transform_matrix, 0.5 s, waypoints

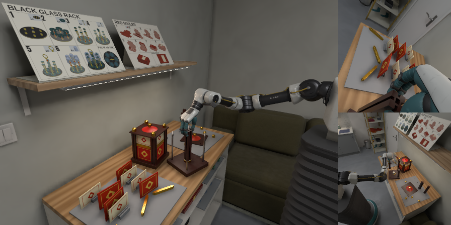R 483 -576 274, 2 -1 -100, 100 -3 2, 22, tips 15 29 124, 24 66 125, 6 66 125, -10 43 56, -22 42 51. Base. Camera 1170 91 724, -60 -73 -33, -77 63 0
matrix: 0.030 0.999 0.018 0.483 1.000 -0.029 -0.007 -0.576 -0.007 0.019 -1.000 0.274; gripper: 0.022; thumb: 0.015 0.029 0.124; index: 0.024 0.066 0.125; middle: 0.006 0.066 0.125; ring: -0.010 0.043 0.056; little: -0.022 0.042 0.051
base: 0.000 0.000 0.000

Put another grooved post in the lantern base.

matrix: 0.030 0.999 0.012 0.483 1.000 -0.030 -0.004 -0.576 -0.004 0.012 -1.000 0.215; gripper: 0.007; thumb: 0.019 0.059 0.112; index: 0.022 0.050 0.120; middle: 0.006 0.051 0.119; ring: -0.010 0.042 0.056; little: -0.021 0.041 0.052
